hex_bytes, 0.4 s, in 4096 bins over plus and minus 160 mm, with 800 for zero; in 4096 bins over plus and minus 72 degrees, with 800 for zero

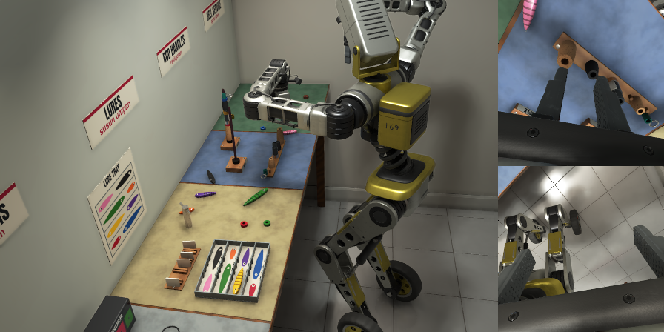R 363 704 1863, 0 100 0, 63 0 78, 110. L 48 890 1747, 0 100 -1, 22 -1 -98, 31. Base. Camera 1033, -5 54 84, 100 10 0

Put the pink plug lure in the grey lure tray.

8008008008008008000009AB464A6A8027FE89BB87800800800
